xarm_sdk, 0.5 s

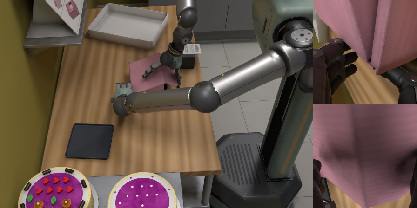R 506 -12 920, 35 1 -94, -94 -4 -35, 126, tips 0 -76 145, 23 74 147, 0 73 147, -23 74 147. L 670 20 870, 3 -84 -54, -2 53 -84, 21, tips 0 20 145, 23 -19 146, 0 -18 146, -23 -18 147. Base. Camera 569 1154 1992, -2 -69 -73, -100 5 -2
right.set_servo_cartesian([505.8, -11.6, 920.1, -159.8, -0.2, -87.5])
right.set_gripper_position(850)
right.move_thumb(0.0, -75.6, 144.9)
right.move_index(23.0, 73.5, 147.0)
right.move_middle(0.0, 72.6, 147.0)
right.move_ring(-23.0, 73.7, 147.0)
left.set_servo_cartesian([670.1, 19.9, 869.7, -122.4, -0.2, -177.8])
left.set_gripper_position(139)
left.move_thumb(0.0, 20.1, 144.7)
left.move_index(23.0, -18.6, 146.4)
left.move_middle(0.0, -18.2, 146.4)
left.move_ring(-23.0, -18.4, 146.7)
base.move(0.0, 0.0, 0.0)

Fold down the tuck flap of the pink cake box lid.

right.set_servo_cartesian([555.4, -9.6, 935.4, -161.3, -0.1, -87.9])
right.set_gripper_position(848)
right.move_thumb(0.0, -75.5, 145.2)
right.move_index(23.0, 71.1, 147.2)
right.move_middle(0.0, 70.1, 148.1)
right.move_ring(-23.0, 69.0, 148.5)
left.set_servo_cartesian([666.4, 18.2, 868.8, -122.2, -0.1, -178.3])
left.set_gripper_position(142)
left.move_thumb(0.0, 19.8, 144.6)
left.move_index(23.0, -20.9, 146.9)
left.move_middle(0.0, -18.5, 146.4)
left.move_ring(-23.0, -18.1, 146.6)
base.move(-0.1, 0.0, 0.0)
